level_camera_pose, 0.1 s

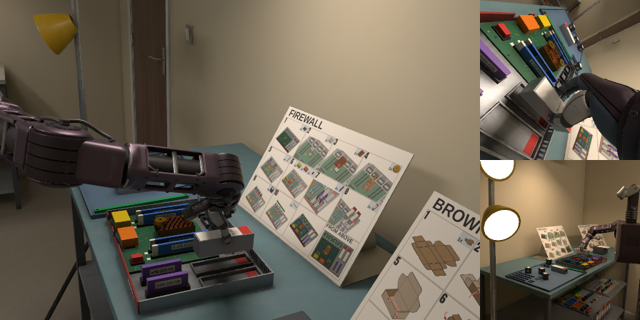R -16 469 841, 28 95 13, -39 -1 92, 31, tips 13 17 105, 20 61 105, 5 61 106, -8 35 47, -18 35 43. Base. Camera 554, 1 34 94, 100 -4 0
R496617460528595513461499592031t500500500i500500500m500500500r500500500l500500500 B500500500

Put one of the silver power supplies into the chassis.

R496622460528595512461500592016t502521494i499489497m500489496r500499501
